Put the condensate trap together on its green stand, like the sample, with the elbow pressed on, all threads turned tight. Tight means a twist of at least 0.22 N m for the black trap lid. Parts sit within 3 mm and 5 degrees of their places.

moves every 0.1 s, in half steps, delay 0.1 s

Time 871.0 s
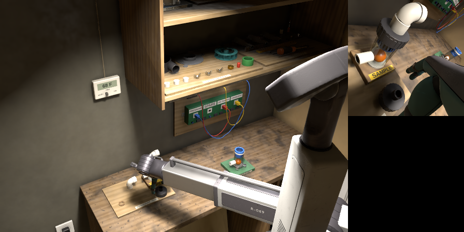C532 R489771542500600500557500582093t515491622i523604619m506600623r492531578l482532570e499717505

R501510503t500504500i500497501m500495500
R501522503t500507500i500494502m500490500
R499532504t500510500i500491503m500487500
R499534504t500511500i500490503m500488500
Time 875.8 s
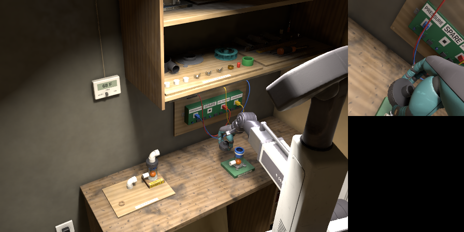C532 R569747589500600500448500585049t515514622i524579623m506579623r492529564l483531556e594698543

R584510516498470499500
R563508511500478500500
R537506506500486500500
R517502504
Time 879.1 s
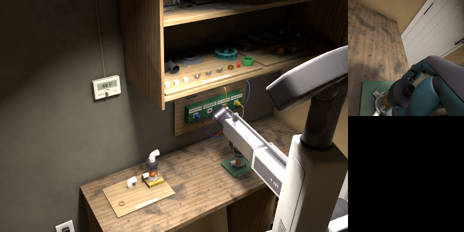C532 R585755592500600500599500489053t515513622i524581623m506582623r492529565l483531556e568704567

Rt500496500i500503500m500502500
Rt500494500i500508500m500506500r500500503l500500503
Rt500494500i500508500m500509500r499501506l500500508
Rm500506500l500500507
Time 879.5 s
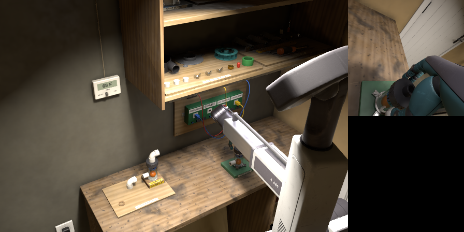C532 R585755592500600500599500489063t515508622i524586623m507586623r493529566l483531558e567704568

Rl500501509
R502500501500472500500r500501503
R499500502500430500500m500499500r500501503l500501505
R500500500500400500500r500501503l500502505
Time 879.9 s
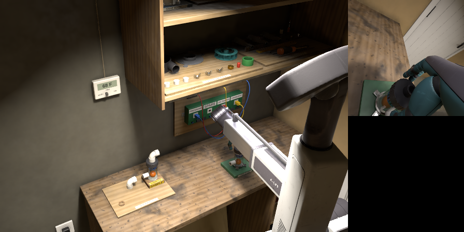C532 R585755592500600500600500502070t514505622i524590623m507590623r492530573l482531566e568704567

R501500498500388500500r499501503l500501502
R501500498500386500500l500501502
R500500500500386500500r500500502l500501502
R502500501502388501500
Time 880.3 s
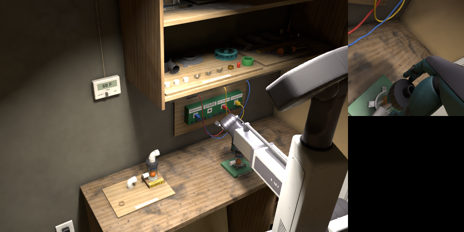C532 R585755592500600499569501573069t514505622i524590623m507590623r491532577l482532569e576704548

R500500500502388501500
R501500498501388503500
R503500499501386503500
R503500502501386503500
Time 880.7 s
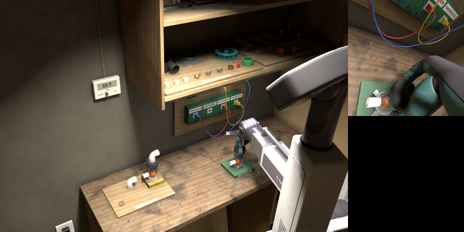C532 R585756592501600499496501600069t514505622i524590623m507590623r492531578l482533570e594704540

R502500501501388503500
R502498501501388503500
R502498501501386503500
R502498504499386502500
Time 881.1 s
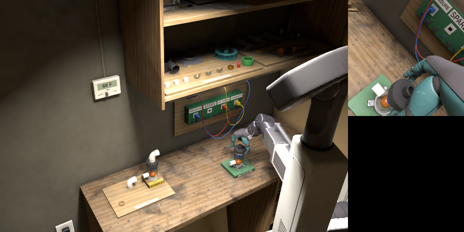C532 R585755592501600500425501566069t514505622i524590623m507590623r492531578l482533570e609704549

R502500504498386503500
R502500501496388502500
R502500501497388501500i500501500
R502498501497388501500t501504500i500498500m500496500
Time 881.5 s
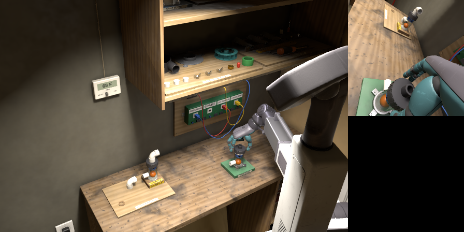C532 R585756592501600501400501492069t514505622i524590623m507590623r492531578l482533570e615704570

R503498502497388501500t501508500i500494500m500493500
R503498502497414501500t500511500i500491500m500490500
R501498503497456501500t500510500i500489500m500495500
Ri500495500m500495500
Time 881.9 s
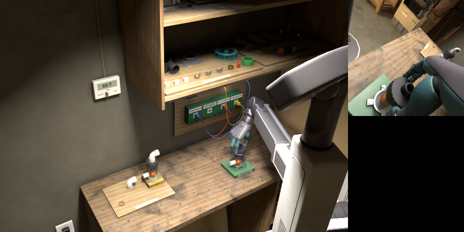C532 R585755592500600501427501431054t515513622i524583623m507582623r492531578l482533570e607704587

Rt500495500i500499500m500499500
R500500500498498499500t500500499i499497500m500496499r500499498l501499499
Rt500506499i499495500m500495499r500499496l501499496
R502500501500526500500t500509499i499494500m500494499l502499496
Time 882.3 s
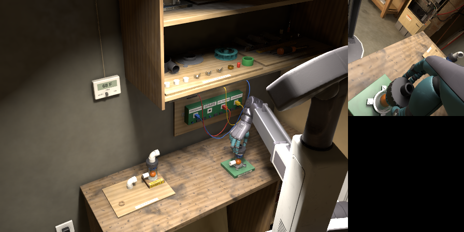C532 R585755592500600500430500429053t515512622i524581623m506580623r492531577l482532570e605704589

R502500501500572500500t500510499i500491500m500492499r500499496l502499496
R502500501502602501500t500511499m500491499r500499496l502500496
R500500500502612501500t501511498r500499496l501499496
R500500500502614501500t502512498m499493499r500499496l501499496
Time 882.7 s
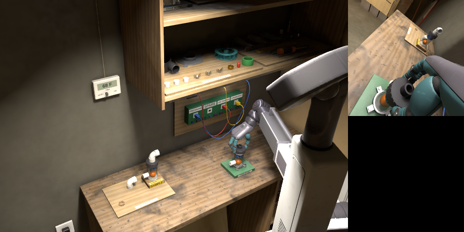C532 R585755592501600500404501474050t514512622i524578623m507578623r492530573l483531564e612704580

R500502500502614501500r500499496l501499496
R500502500502612501500
R500502500503612499500t503512498r500499496l500500498
R498502499503612499500
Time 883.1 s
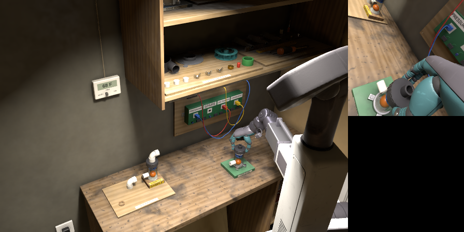C532 R585755592500600499415501552050t514512622i524578623m506577623r492529569l484530560e614704559

R498502499503612499500t504512498r500499496l500501498
R497502501503614499500
R497500501503614499500
R497500501503612499500t505512498i499493499r500501498
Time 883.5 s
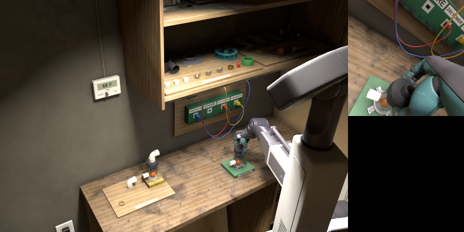C532 R586756592500600499479501598050t513513622i524578623m506578623r492528566l483531557e603704543

R496500502501612498500
R495500504501614498500
R495500504501614498500r499501498
R495500504501614498500
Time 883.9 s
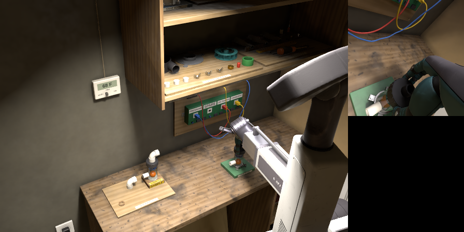C532 R586756591499600499556501583050t513513622i523579623m505578623r492529565l483531557e585704542

R497500505499614497500t506511498
R497498505499612497500t503505499i500496500m500496499r500500499
R495498507499612497500t500499500i500499500m500499500r501500500
R495498507498584499500i500501500m500501500
